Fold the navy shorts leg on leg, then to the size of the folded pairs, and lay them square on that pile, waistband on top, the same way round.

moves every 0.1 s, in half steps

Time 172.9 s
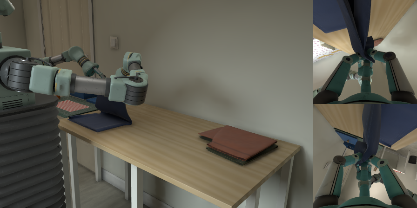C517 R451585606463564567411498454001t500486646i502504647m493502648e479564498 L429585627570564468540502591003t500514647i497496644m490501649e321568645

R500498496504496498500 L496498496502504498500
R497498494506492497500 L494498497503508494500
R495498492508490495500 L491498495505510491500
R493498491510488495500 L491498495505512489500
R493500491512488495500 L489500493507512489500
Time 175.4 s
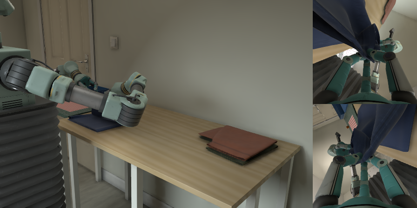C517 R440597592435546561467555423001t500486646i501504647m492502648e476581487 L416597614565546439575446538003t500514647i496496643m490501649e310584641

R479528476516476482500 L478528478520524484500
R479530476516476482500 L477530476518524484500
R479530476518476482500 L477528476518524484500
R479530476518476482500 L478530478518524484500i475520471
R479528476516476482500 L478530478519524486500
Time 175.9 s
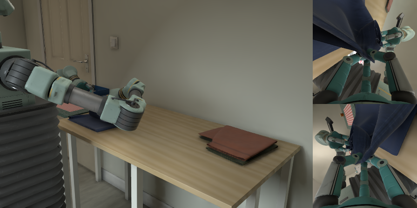C517 R435604587431547555489568427001t500486646i501504647m492502648e475584485 L412604609559547435572432516004t500514646i496496643m489501649e307587640

R479528476516476482500 L478530478519522486500
R480528478514478482500 L478528478519522486500
R480528478512482485500 L480526478517518488500
R480528478509484487500 L480526478515516490500
R480526478507486487500 L480526480514514495500
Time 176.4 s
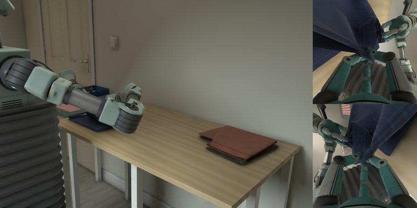C517 R431611582429551549508575434001t500486646i501504647m492502648e474586483 L407611605554551433566425496004t500513646i495496643m489501649e306588639

R480526478507488487500 L480526480512514495500
R482524480507488489500 L482524480512512495500
R482524480507488489500 L482524480512512495500
R482524480507488489500 L482524480512510495500
R482524480505490489500 L482524482512510495500
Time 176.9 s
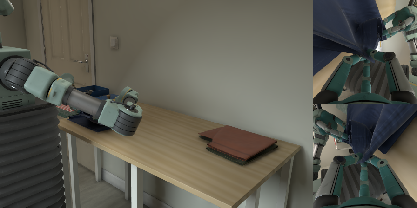C517 R427618578429555545521577439001t500486646i501504647m492502648e473588481 L403618600550554432562423484004t500513646i495496643m489501649e304590638

R484524482505490489500 L482522482510510495500
R484522484505490491500 L482522484510510495500
R484520484505490491500 L484520484510510495500
R486520483505492491500 L484520484510510495500
R486518485505492491500 L486518485510508497500
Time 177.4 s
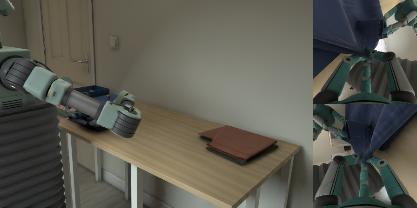C517 R424623574430558542530577444001t500486646i501504647m492502648e473589480 L400623597547558433558423474004t500513646i495496643m489501649e302591637

R486518485505492491500 L486518485508508497500
R487514487503492494500 L489514487508506497500
R489512487503494494500 L489514487506506497500
R493508491 L491508491504504498500
hold
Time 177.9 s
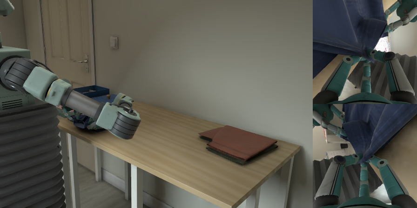C517 R422627572431560540536577447002t500486646i501504647m492502648e472590479 L398627595545560434555423468004t500513646i495496643m489501649e301592637

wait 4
L498498500
R500498496504498500500 L494498501500502496500
R502500496506496501500 L492500503499504494500
R503500494506496501500 L490500505499504492500
R503500494506496501500 L489502507501504492500
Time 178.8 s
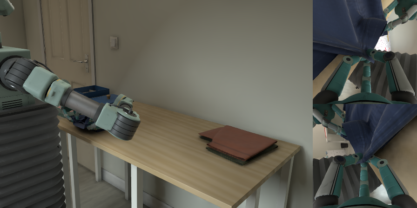C517 R422627572430558541536579450002t500486646i501504647m492502648e472590478 L397627595545558432552421467004t500513646i495496643m489501649e299592636

R503500492508496501500 L489500507499504492500
R503502492508496501500 L486502505499504494500
R498496500498500500500 L500496498500500500500
hold
R498494502496502498500
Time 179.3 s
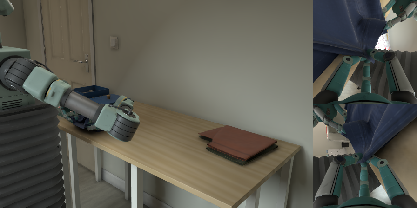C517 R422627572428557541536580452001t500486646i501504647m492502648e471591478 L396627595546556431549420467004t500513646i495496643m489501649e299593636

hold
hold
hold
hold
L498498500500502496500t500475485i480518479m538515469
Lt500480490i486514487m532511478
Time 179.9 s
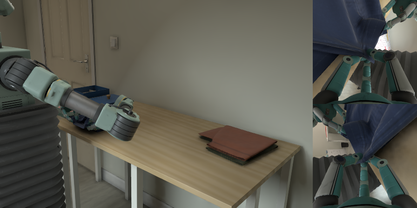C517 R422627572429557541536580452002t500486646i501504647m492502648e472591477 L396627596546556431549419467004t500514647i495496643m489501649e299593636

Lt500485493i492511492m526508484
L500496498t500488494i495510494m523506487
L498496498t500489495i497508496m521505489
L494498501502502498500t500491496i498508497m519504491
L490498505t500492497i499507498m518503492
L488500505500502496500i500507499m516503493
L491498507t500493497i500506499m516502493
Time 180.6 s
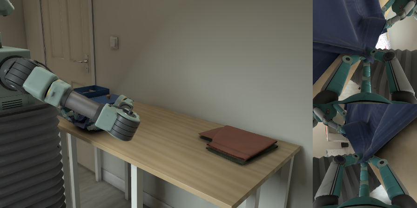C517 R422627572429557541536580452002t500486646i501504647m492502648e472591477 L395627596546555431547418466005t500515648i498495645m489500650e297593636

L490500505500500496500
L491500507m515503493
L488500505500500496500i499506498
L487500507500502496500m514503494
L487500507500502496500m513503494
